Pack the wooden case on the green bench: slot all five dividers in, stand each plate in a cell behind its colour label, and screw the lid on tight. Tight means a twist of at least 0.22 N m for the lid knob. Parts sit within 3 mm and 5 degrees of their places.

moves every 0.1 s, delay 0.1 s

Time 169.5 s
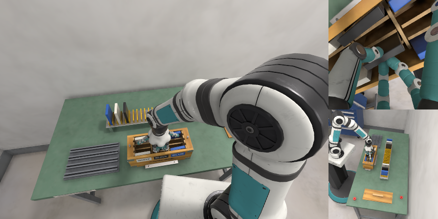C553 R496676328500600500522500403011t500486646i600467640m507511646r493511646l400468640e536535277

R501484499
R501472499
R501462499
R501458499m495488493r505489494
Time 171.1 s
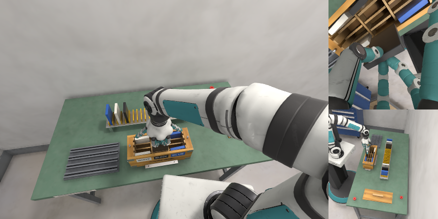C553 R497647321500600499517499402011t500486646i598468641m507511646r493511646l404469643e552530255

R501531499
R501540500
R501541499500497501500
R500535499500495501500
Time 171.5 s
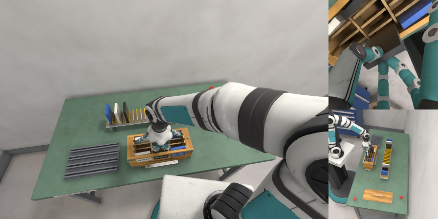C553 R497660321500600498518498402011t500486646i598468641m507511646r493511646l404469643e546531263

R501522499m496488493r504488493
R501511499
R501503499
hold
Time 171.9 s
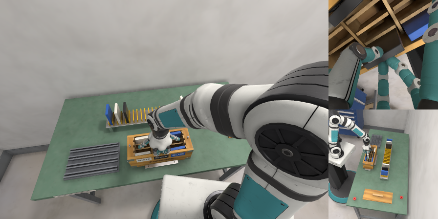C553 R497671321500600498522498403011t500486646i598468641m508511646r493510646l404469643e540532270

hold
Rt500508496m498494497r502494497l498500499
Rt500501500i501500500m500499500r500499500l499500500
Rt500499500m500501500r500501500
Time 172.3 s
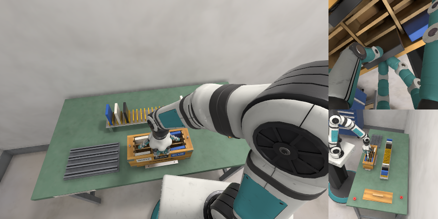C553 R497672321499600498522498402011t500485646i598468641m508511646r493511646l404469643e540532270

Rm501501500r499501500
Rt500500499
Rt500498500i503499498m502502500r497503500l496499498
R501500499t500496500i508497494m503504500r497504500l490497493
